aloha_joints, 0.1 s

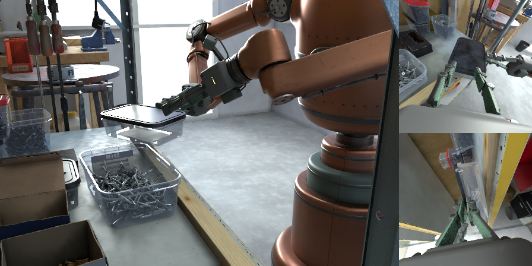R joints -9 74 -33 115 -79 -52 50, 534 -409 94, 100 -1 2, 2 0 -100, 8. L joints 87 23 -87 66 -34 29 -72, 631 -279 137, 0 -86 -51, -100 1 -1, 54. Torso joints 273. Camera 1337 267 344, -79 -54 -30, -56 83 -1
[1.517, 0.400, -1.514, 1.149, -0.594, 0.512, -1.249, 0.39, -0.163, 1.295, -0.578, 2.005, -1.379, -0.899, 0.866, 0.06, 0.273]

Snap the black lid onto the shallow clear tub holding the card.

[1.456, 0.520, -1.461, 1.261, -0.602, 0.534, -1.289, 0.43, -0.163, 1.293, -0.578, 2.003, -1.382, -0.902, 0.868, 0.00, 0.273]
